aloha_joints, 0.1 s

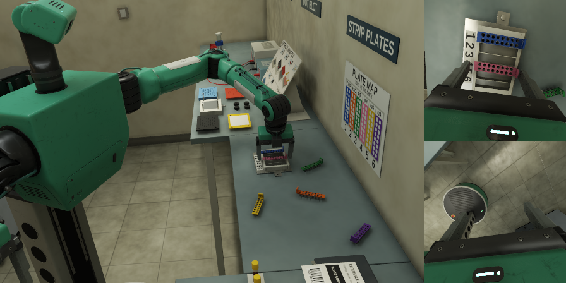R joints -32 85 61 127 -75 115 -143, 351 -467 250, 0 0 -100, 0 -100 0, 110. L joints 91 69 -102 107 80 -92 153, 509 456 36, -11 23 -97, 91 41 -1, 96. Torso joints 633. Base. Camera 855 -670 694, -41 79 -45, 90 42 -9
[1.580, 1.207, -1.778, 1.865, 1.405, -1.607, 2.666, 0.87, -0.557, 1.492, 1.065, 2.213, -1.307, 2.013, -2.500, 1.00, 0.633, 0.000, 0.000, 0.000]

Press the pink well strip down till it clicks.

[1.581, 1.215, -1.774, 1.868, 1.409, -1.599, 2.660, 0.87, -0.557, 1.492, 1.066, 2.213, -1.307, 2.013, -2.500, 1.00, 0.633, 0.000, 0.000, 0.000]
